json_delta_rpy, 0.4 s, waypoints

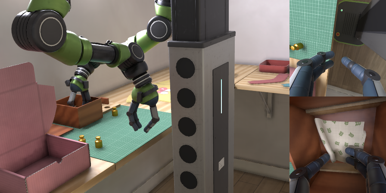R 462 2 48, 0 17 -99, 1 -99 -17, 33, tips 0 -26 146, 12 25 147, -12 25 146. L 43 137 98, 17 1 -99, -98 -7 -17, 16, tips 0 17 146, 12 -16 147, -12 -16 147. Base. Camera -636 1081 551, 55 -78 -29, -83 -56 -6

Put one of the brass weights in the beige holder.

{"right": {"position": {"x": -2.2, "y": 3.2, "z": 43.2}, "grip": 0.27, "thumb": {"thumb_x": 0.0, "thumb_y": -0.1, "thumb_z": 0.0}, "index": {"index_x": 0.0, "index_y": 0.3, "index_z": -0.1}, "middle": {"middle_x": 0.0, "middle_y": 0.2, "middle_z": -0.1}}, "left": {"position": {"x": 0.0, "y": 0.1, "z": 0.0}, "grip": 0.13, "thumb": {"thumb_x": 0.0, "thumb_y": -0.1, "thumb_z": 0.0}, "index": {"index_x": 0.0, "index_y": 0.1, "index_z": 0.0}, "middle": {"middle_x": 0.0, "middle_y": 0.1, "middle_z": 0.0}}, "base": {"forward": -0.1, "left": -0.1, "turn_left": 0.0}}
